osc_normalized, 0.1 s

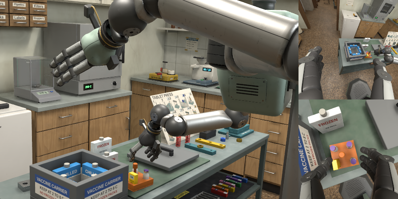R 514 -192 133, 41 -23 -88, -47 -88 1, 71, tips 0 -51 145, 23 39 147, 0 38 147, -23 40 147. L 381 381 567, 73 -45 -52, -44 -89 14, 126, tips 0 76 145, 23 -74 147, 0 -74 147, -23 -74 147. Base. Camera -145 1106 678, 43 -88 -20, -89 -45 5

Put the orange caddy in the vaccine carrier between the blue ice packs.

[0.011, 0.009, 0.002, 0.020, 0.017, -0.068, 0.12, 0.000, 0.013, -0.002, 0.000, 0.018, 0.000, 0.000, 0.022, 0.000, 0.000, -0.019, 0.002, -0.002, -0.001, 0.001, 0.000, 0.000, 0.000, -1.00, 0.000, 0.000, 0.000, 0.000, 0.000, 0.000, 0.000, 0.000, 0.000, 0.000, 0.000, 0.000, 0.000, 0.000, 0.000]
